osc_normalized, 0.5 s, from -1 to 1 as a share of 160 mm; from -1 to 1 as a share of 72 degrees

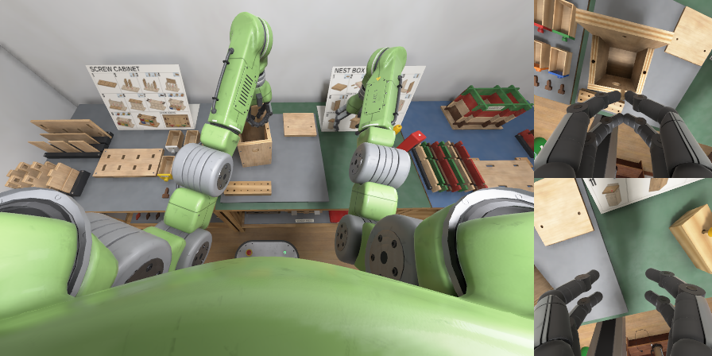R 584 -328 213, 0 1 -100, -25 -97 -1, 64, tips 18 -40 146, 18 40 146, -18 40 146, -18 -39 146. L 541 32 300, 1 0 -100, 32 -95 0, 3, tips 19 9 147, 18 -10 147, -18 -5 146, -18 7 146. Base. Head 0 65. Camera 95 -2 780, 42 0 -91, 0 -100 0

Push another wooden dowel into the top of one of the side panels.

[0.002, -0.002, -0.002, 0.000, 0.000, 0.000, -0.02, 0.000, 0.000, 0.000, 0.000, 0.000, 0.000, 0.000, 0.000, 0.000, 0.000, 0.000, 0.000, 0.188, -0.229, -0.282, 0.002, -0.001, -0.122, 1.00, 0.000, 0.000, 0.000, 0.000, 0.000, 0.000, 0.000, 0.000, 0.000, 0.000, 0.000, 0.000, 0.000, 0.000, 0.000, 0.000, 0.000]
